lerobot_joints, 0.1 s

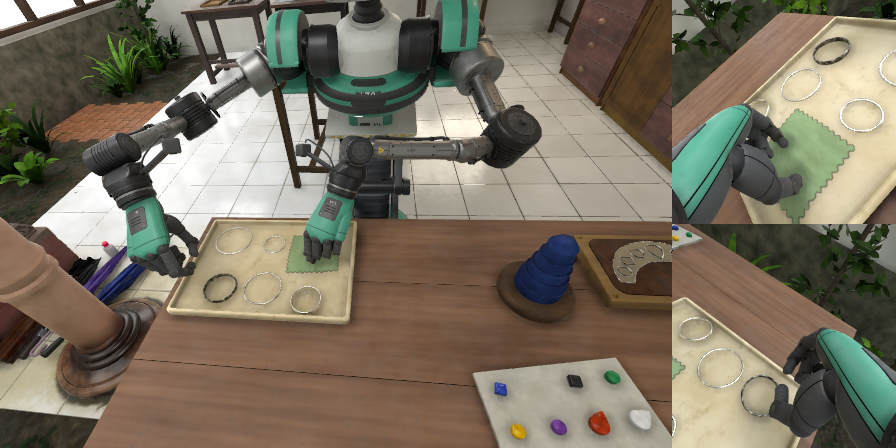R joints 70 54 -40 79 84 -70 4, 638 -293 93, -10 32 -94, 96 27 -1, 5, tips 18 32 107, 18 62 108, 6 44 74, -10 40 66, -22 39 60. L joints 79 20 -73 100 42 -72 60, 538 -90 21, -5 -16 -99, -94 33 -1, 23, tips 15 -20 124, 15 -72 126, 6 -44 74, -10 -40 66, -21 -39 60. Torso joints 161. Base. Camera 951 39 515, -70 -14 -70, -11 99 -9
{"right_j1.pos": 70.4, "right_j2.pos": 53.7, "right_j3.pos": -39.7, "right_j4.pos": 79.5, "right_j5.pos": 84.2, "right_j6.pos": -70.4, "right_j7.pos": 4.2, "right_grip.pos": 6, "right_thumb_x.pos": 17.7, "right_thumb_y.pos": 32.2, "right_thumb_z.pos": 106.6, "right_index_x.pos": 17.9, "right_index_y.pos": 61.8, "right_index_z.pos": 107.9, "right_middle_x.pos": 6.0, "right_middle_y.pos": 43.6, "right_middle_z.pos": 74.4, "right_ring_x.pos": -9.7, "right_ring_y.pos": 40.2, "right_ring_z.pos": 65.9, "right_little_x.pos": -21.5, "right_little_y.pos": 38.9, "right_little_z.pos": 59.7, "left_j1.pos": 78.6, "left_j2.pos": 19.9, "left_j3.pos": -73.1, "left_j4.pos": 99.5, "left_j5.pos": 41.7, "left_j6.pos": -72.2, "left_j7.pos": 59.8, "left_grip.pos": 24, "left_thumb_x.pos": 15.0, "left_thumb_y.pos": -19.9, "left_thumb_z.pos": 124.3, "left_index_x.pos": 15.2, "left_index_y.pos": -72.2, "left_index_z.pos": 125.6, "left_middle_x.pos": 6.3, "left_middle_y.pos": -43.6, "left_middle_z.pos": 74.4, "left_ring_x.pos": -9.7, "left_ring_y.pos": -39.8, "left_ring_z.pos": 66.0, "left_little_x.pos": -21.0, "left_little_y.pos": -38.9, "left_little_z.pos": 59.9, "t1.pos": 161.4, "forward.pos": 0.0, "left.pos": 0.0, "turn_left.pos": 0.0}

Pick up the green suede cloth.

{"right_j1.pos": 70.4, "right_j2.pos": 53.6, "right_j3.pos": -39.7, "right_j4.pos": 79.2, "right_j5.pos": 84.2, "right_j6.pos": -70.5, "right_j7.pos": 4.1, "right_grip.pos": 6, "right_thumb_x.pos": 17.7, "right_thumb_y.pos": 31.6, "right_thumb_z.pos": 106.4, "right_index_x.pos": 17.9, "right_index_y.pos": 62.0, "right_index_z.pos": 107.7, "right_middle_x.pos": 5.9, "right_middle_y.pos": 44.0, "right_middle_z.pos": 74.0, "right_ring_x.pos": -9.3, "right_ring_y.pos": 40.2, "right_ring_z.pos": 65.9, "right_little_x.pos": -20.7, "right_little_y.pos": 38.9, "right_little_z.pos": 59.5, "left_j1.pos": 78.5, "left_j2.pos": 19.7, "left_j3.pos": -73.3, "left_j4.pos": 99.2, "left_j5.pos": 41.6, "left_j6.pos": -72.1, "left_j7.pos": 59.8, "left_grip.pos": 17, "left_thumb_x.pos": 15.0, "left_thumb_y.pos": -23.7, "left_thumb_z.pos": 124.7, "left_index_x.pos": 15.2, "left_index_y.pos": -66.1, "left_index_z.pos": 125.6, "left_middle_x.pos": 6.2, "left_middle_y.pos": -43.7, "left_middle_z.pos": 74.6, "left_ring_x.pos": -9.8, "left_ring_y.pos": -39.6, "left_ring_z.pos": 65.9, "left_little_x.pos": -20.7, "left_little_y.pos": -38.9, "left_little_z.pos": 60.0, "t1.pos": 161.2, "forward.pos": 0.0, "left.pos": 0.0, "turn_left.pos": 0.0}
